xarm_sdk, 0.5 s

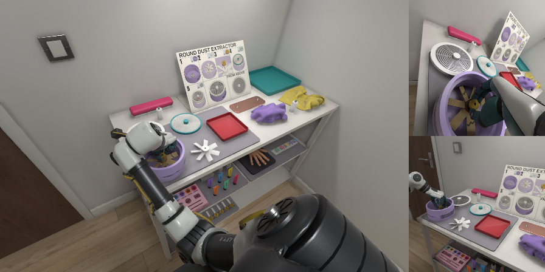R 499 -315 866, 0 0 -100, 53 -85 0, 18, tips 15 30 124, 24 64 125, 6 64 125, -9 40 62, -21 40 56. Base. Head -47 42. Camera 75 -64 1425, 47 -54 -69, -73 -68 4
arm.set_servo_cartesian([498.6, -315.3, 865.6, -179.9, 0.2, 32.3])
arm.set_gripper_position(162)
arm.move_thumb(14.7, 30.3, 123.9)
arm.move_index(23.9, 63.7, 125.3)
arm.move_middle(6.2, 63.6, 124.8)
arm.move_ring(-9.4, 40.3, 62.5)
arm.move_little(-20.8, 39.8, 56.2)
base.move(0.0, 0.0, 0.0)
head.move(-46.8, 41.7)

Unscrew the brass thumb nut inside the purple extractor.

arm.set_servo_cartesian([499.0, -316.2, 865.6, -179.7, 0.3, 67.2])
arm.set_gripper_position(30)
arm.move_thumb(16.8, 43.7, 119.9)
arm.move_index(22.8, 57.0, 123.3)
arm.move_middle(6.2, 56.5, 122.7)
arm.move_ring(-10.0, 40.2, 58.3)
arm.move_little(-21.0, 40.4, 53.1)
head.move(-46.6, 41.7)
